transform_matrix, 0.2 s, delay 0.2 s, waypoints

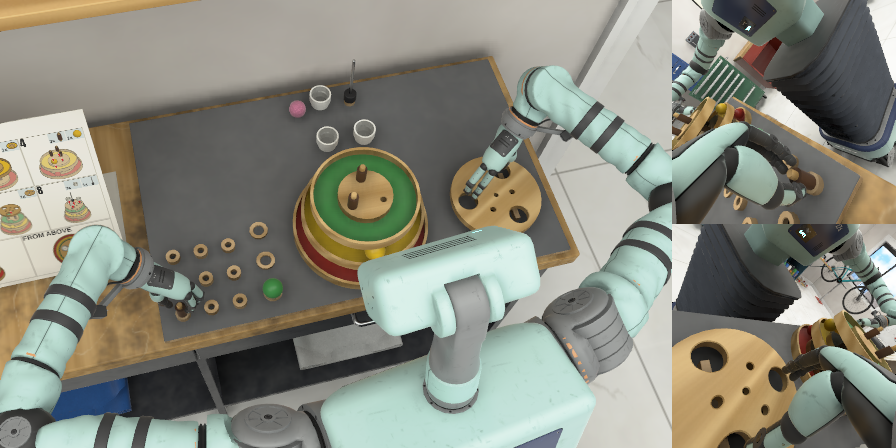R 467 -312 67, 0 0 -100, -39 92 0, 78, tips 13 -6 104, 18 85 106, 4 85 105. L 427 294 64, 0 0 -100, 39 92 0, 20, tips 13 -23 105, 20 -55 106, 5 -56 106. Base. Camera -42 256 1226, 40 -20 -89, -36 -93 5
right matrix: -0.920 -0.392 0.004 0.467 -0.392 0.920 0.004 -0.312 -0.006 0.002 -1.000 0.067; gripper: 0.078; thumb: 0.013 -0.006 0.104; index: 0.018 0.085 0.106; middle: 0.004 0.085 0.105
left matrix: -0.922 0.387 -0.002 0.427 0.387 0.922 0.004 0.294 0.004 0.003 -1.000 0.064; gripper: 0.020; thumb: 0.013 -0.023 0.105; index: 0.020 -0.055 0.106; middle: 0.005 -0.056 0.106
base: 0.000 0.000 0.000

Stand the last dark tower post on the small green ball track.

right matrix: -0.922 -0.388 0.003 0.467 -0.388 0.922 0.006 -0.312 -0.005 0.004 -1.000 0.067; middle: 0.003 0.085 0.105
left matrix: -0.922 0.387 -0.002 0.428 0.387 0.922 0.000 0.293 0.002 -0.001 -1.000 0.048; gripper: 0.000; thumb: 0.013 -0.026 0.105; index: 0.020 -0.050 0.106; middle: 0.005 -0.048 0.106
